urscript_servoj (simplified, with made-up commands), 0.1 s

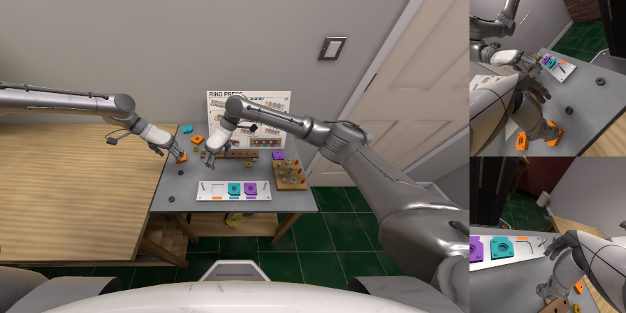R joints 66 27 -59 96 101 -78 -61, 539 65 101, 4 5 -100, -70 71 0, 62, tips 12 11 134, 26 90 136, 7 89 135, -11 43 71. L joints 89 75 -105 110 135 -40 -80, 556 272 107, 12 -2 -99, 18 98 0, 61, tips 12 -12 134, 26 -90 135, 7 -89 135, -11 -44 71. Torso joints 713. Base. Head 0 50. Camera 134 2 607, 64 0 -77, 0 -100 0
right: servoj([1.1484, 0.4655, -1.0216, 1.6752, 1.7614, -1.3662, -1.0592])
right: rq_move(101)
right: set_thumb([0.012, 0.011, 0.134])
right: set_index([0.026, 0.090, 0.136])
right: set_middle([0.007, 0.089, 0.135])
right: set_ring([-0.011, 0.043, 0.071])
left: servoj([1.5614, 1.3138, -1.8336, 1.9269, 2.3616, -0.6899, -1.3965])
left: rq_move(104)
left: set_thumb([0.012, -0.012, 0.134])
left: set_index([0.026, -0.090, 0.135])
left: set_middle([0.007, -0.089, 0.135])
left: set_ring([-0.011, -0.044, 0.071])
set_torso([0.713])
set_base([0.000, 0.000, 0.0000])
set_head([-0.0013, 0.8688])

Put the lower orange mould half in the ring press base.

right: servoj([1.1620, 0.4083, -1.0321, 1.6097, 1.6624, -1.2660, -0.9354])
right: rq_move(104)
right: set_thumb([0.012, 0.012, 0.133])
right: set_index([0.026, 0.089, 0.136])
right: set_middle([0.007, 0.089, 0.136])
right: set_ring([-0.011, 0.044, 0.070])
left: servoj([1.6171, 1.4026, -1.9038, 2.0444, 2.3363, -0.6582, -1.2739])
left: rq_move(103)
left: set_middle([0.007, -0.090, 0.135])
set_torso([0.712])
set_base([0.000, 0.000, -0.0001])
